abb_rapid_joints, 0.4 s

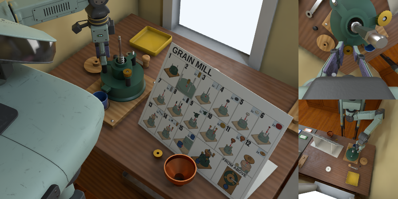R joints -74 114 83 107 64 89 -158, 663 125 148, 0 0 -100, -84 -55 0, 26. Torso joints 612. Base. Camera -171 -456 1004, 61 30 -73, 43 -90 -1
MoveAbsJ [-74.4,114.4,82.7,107.5,64.5,89.0,-157.7], vmax, fine, tool0;
g_MoveTo 25.8;
Set_torso [611.7];
Set_base [0.0,0.0,0.0];

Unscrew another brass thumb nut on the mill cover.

MoveAbsJ [-74.1,112.9,81.6,107.4,65.6,90.4,-152.4], vmax, fine, tool0;
g_MoveTo 17.1;
Set_base [-0.1,0.1,0.0];
